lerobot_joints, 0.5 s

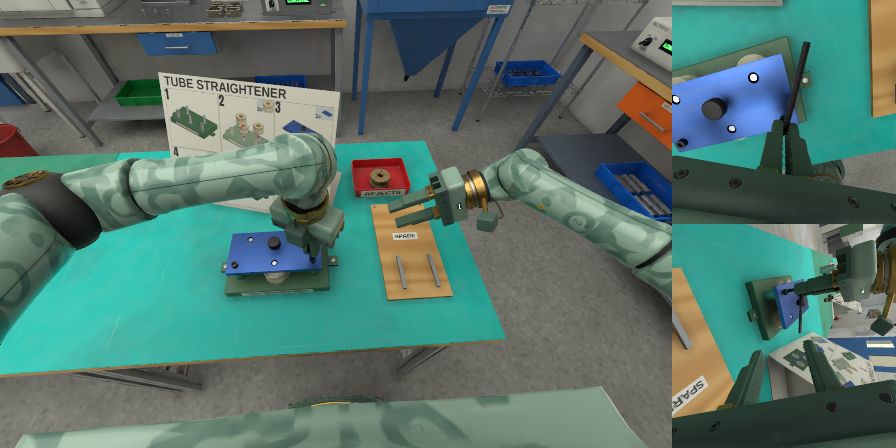R joints 44 54 -51 98 141 -68 33, 449 -148 141, 0 90 -43, 0 43 90, 45. L joints 77 17 -84 105 111 -117 97, 399 24 115, 0 1 -100, -47 -88 -1, 5. Torso joints 347. Base. Head -4 54. Camera 136 -5 554, 59 -4 -81, -7 -100 0
{"right_j1.pos": 44.3, "right_j2.pos": 53.8, "right_j3.pos": -51.3, "right_j4.pos": 98.2, "right_j5.pos": 141.4, "right_j6.pos": -67.8, "right_j7.pos": 32.6, "right_grip.pos": 41, "left_j1.pos": 77.4, "left_j2.pos": 17.3, "left_j3.pos": -84.4, "left_j4.pos": 105.1, "left_j5.pos": 111.2, "left_j6.pos": -116.9, "left_j7.pos": 97.1, "left_grip.pos": 5, "t1.pos": 347.3, "forward.pos": 0.0, "left.pos": 0.0, "turn_left.pos": 0.0, "pan.pos": -3.9, "tilt.pos": 54.0}

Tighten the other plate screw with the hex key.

{"right_j1.pos": 44.3, "right_j2.pos": 53.8, "right_j3.pos": -51.3, "right_j4.pos": 98.2, "right_j5.pos": 141.4, "right_j6.pos": -67.8, "right_j7.pos": 32.5, "right_grip.pos": 41, "left_j1.pos": 77.7, "left_j2.pos": 17.1, "left_j3.pos": -84.8, "left_j4.pos": 104.3, "left_j5.pos": 111.0, "left_j6.pos": -115.8, "left_j7.pos": 98.7, "left_grip.pos": 0, "t1.pos": 347.4, "forward.pos": 0.0, "left.pos": 0.0, "turn_left.pos": 0.0, "pan.pos": -3.9, "tilt.pos": 54.0}
